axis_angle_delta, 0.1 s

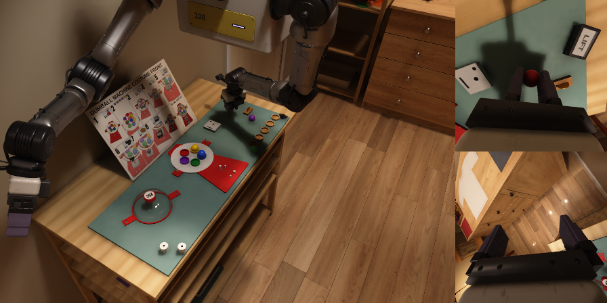R 731 -110 372, 62 11 -78, -40 -80 -44, 94. L -216 -137 59, -15 -23 -96, -87 49 2, 29. Base. Camera 888 495 999, -62 -37 -69, -51 86 0

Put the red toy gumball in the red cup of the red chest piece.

right position: 0.0 0.0 0.0
left position: 5.4 -0.5 2.1; rotation: -0.01 0.10 0.99 11.1; gripper: 2.5
